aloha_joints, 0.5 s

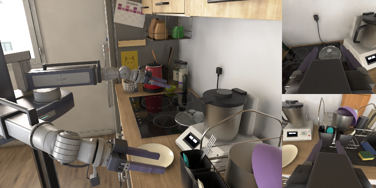R joints -3 93 113 60 -46 -68, 813 17 1151, 66 66 -36, 71 -71 0, 48. L joints 43 4 4 1 -20 -1, 514 600 1155, 69 64 -34, 68 -74 0, 80. Torso joints 747. Camera 1066 -390 1540, -55 75 -36, 81 58 -4
[0.748, 0.004, 0.004, 0.010, -0.349, -0.012, 1.00, -0.049, 0.093, 0.113, 1.049, -0.806, -1.195, 0.60, 0.747]

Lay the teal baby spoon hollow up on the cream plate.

[0.748, 0.004, 0.004, 0.011, -0.349, -0.013, 1.00, -0.116, 0.120, 0.139, 1.006, -0.752, -1.140, 0.60, 0.747]
